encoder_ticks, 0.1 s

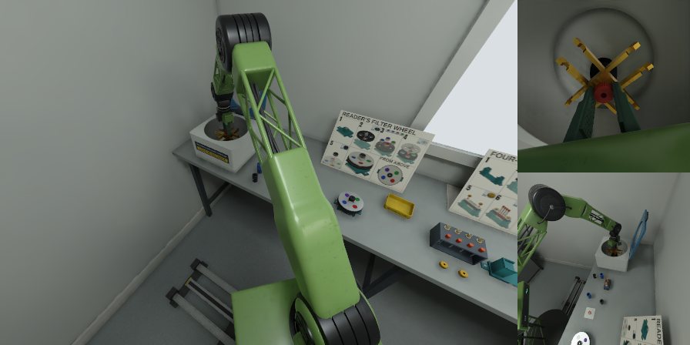R joints -10 51 81 0 48 80, 983 155 132, 0 0 -100, -94 -33 0, 28. Torso joints 672. Base. Head -12 46. Camera 19 178 794, 68 -14 -72, -21 -98 0
1940,2628,2975,2049,2591,2960,28,672,0,0,2048,1912,2572

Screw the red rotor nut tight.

1941,2628,2976,2050,2590,3197,19,672,0,0,2048,1914,2571
